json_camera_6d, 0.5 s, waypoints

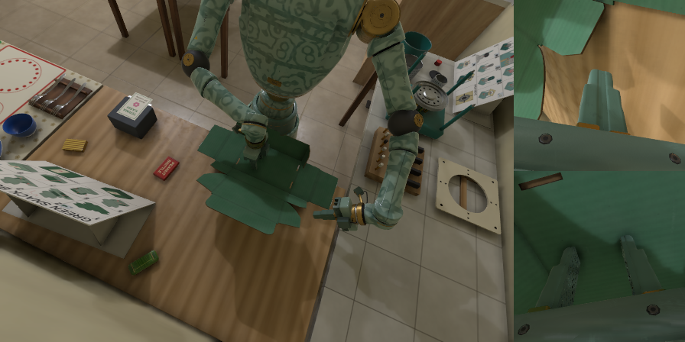R 1 -37 931, 4 51 86, 41 -79 45, 42. L 207 150 825, -81 12 57, 45 77 46, 0. Base. Camera 1587, 12 -44 -89
{"right": {"position": [0.001, -0.037, 0.931], "rotation": [-0.912, -0.333, 0.240, 0.409, -0.792, 0.453], "gripper": 0.042}, "left": {"position": [0.207, 0.150, 0.825], "rotation": [0.382, -0.632, 0.675, 0.447, 0.765, 0.463], "gripper": 0.000}, "base": [0.000, 0.000, 0.000]}

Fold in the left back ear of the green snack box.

{"right": {"position": [-0.001, -0.034, 0.941], "rotation": [-0.913, -0.331, 0.239, 0.406, -0.794, 0.452], "gripper": 0.042}, "left": {"position": [0.174, 0.104, 0.844], "rotation": [0.351, -0.659, 0.665, 0.439, 0.743, 0.505], "gripper": 0.000}, "base": [0.000, 0.000, 0.000]}
